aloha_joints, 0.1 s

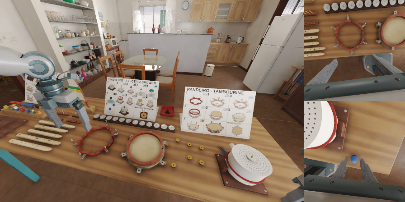R joints 69 95 -81 131 -97 79 -144, 350 -497 36, 0 0 -100, 1 -100 0, 43. L joints -13 124 16 127 118 -72 42, 419 396 237, 0 0 -100, 0 -100 0, 128. Torso joints 640. Base. Camera 141 13 585, 82 13 -55, 15 -99 0
[-0.222, 2.160, 0.286, 2.223, 2.055, -1.250, 0.726, 1.00, 1.196, 1.664, -1.419, 2.291, -1.691, 1.380, -2.514, 0.34, 0.640, 0.000, 0.000, 0.000]

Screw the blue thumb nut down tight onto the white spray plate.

[-0.221, 2.160, 0.286, 2.224, 2.055, -1.250, 0.726, 1.00, 1.164, 1.655, -1.448, 2.282, -1.733, 1.331, -2.508, 0.34, 0.640, 0.000, 0.000, 0.000]
